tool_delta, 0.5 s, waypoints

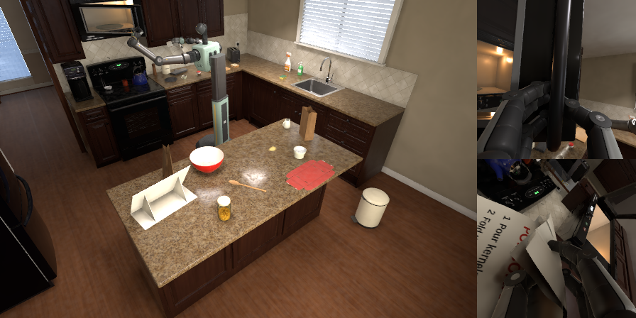R -844 862 3753, -100 1 -4, 2 -64 -77, 0, tips 0 -6 142, 23 -4 145, 0 11 151, -23 -6 144. L -1041 607 3158, 20 -37 91, 98 0 -22, 7, tips 0 7 140, 23 -9 144, 0 -18 147, -23 4 141. Base. Camera 2303, 0 59 81, 100 0 0

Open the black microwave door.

R500500500500500500501t500507497i500498499m500482492r500499499 L500500500500500500542t500526505i500475503m500483500r500465505 B500500500
